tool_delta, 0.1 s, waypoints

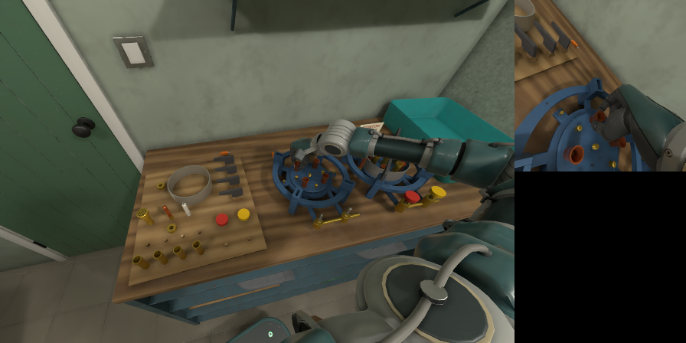R 141 498 479, 1 100 4, -48 -3 88, 5, tips 16 32 124, 16 60 125, 7 45 63, -10 42 56, -22 42 51. Base. Head -28 48. Camera 583, 0 74 67, 100 0 0

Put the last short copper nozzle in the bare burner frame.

R498499502501501500495t499500500i500499500m500500500r500500500l500500500 B500500500 E501500
